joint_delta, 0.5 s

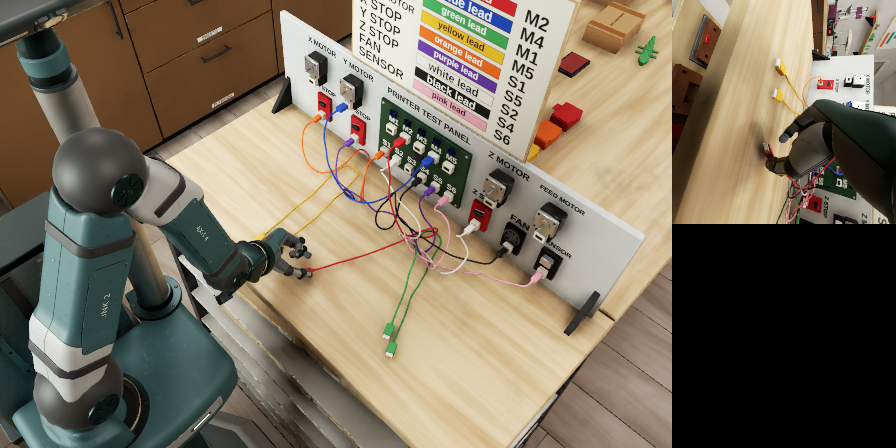R joints -98 21 145 -40 -58, 17 448 22, 44 53 -73, -77 64 0, 17, tips 16 24 124, 15 68 125, 7 43 74. Torso joints 612. Base. Camera 557 29 1009, -45 42 -78, 69 73 -1

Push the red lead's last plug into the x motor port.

R503509500490499499t499501500i500500500m500500499 B500500500
